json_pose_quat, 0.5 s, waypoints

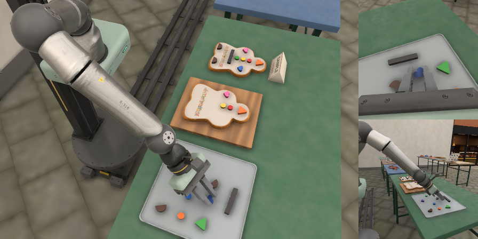R 629 -392 42, 69 -23 -68, -32 -95 0, 20. Camera 624 -662 783, -17 55 -82, 95 31 1
{"arm": {"position": [0.629, -0.392, 0.042], "rotation": [0.065, 0.905, -0.147, 0.393], "gripper": 0.020}}

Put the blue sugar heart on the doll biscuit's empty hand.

{"arm": {"position": [0.620, -0.327, 0.088], "rotation": [0.087, 0.895, -0.206, 0.387], "gripper": 0.015}}
